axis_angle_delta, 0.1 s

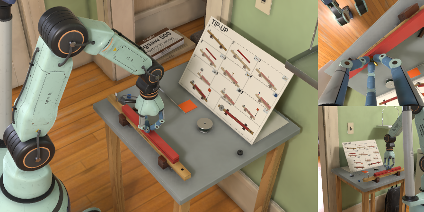R 360 84 89, 0 0 -100, 81 59 0, 8, tips 0 -12 146, 15 6 147, -6 4 144. Base. Camera 1 -1025 1274, 24 69 -68, 94 -33 0

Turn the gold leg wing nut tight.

position: -0.2 0.2 -0.1; rotation: 0.01 0.03 -1.00 15.0; gripper: 0.0; thumb: 0.0 0.0 -0.1; index: -0.6 -0.1 -0.3; middle: -0.3 0.1 0.1
base: 0.0 0.0 0.0
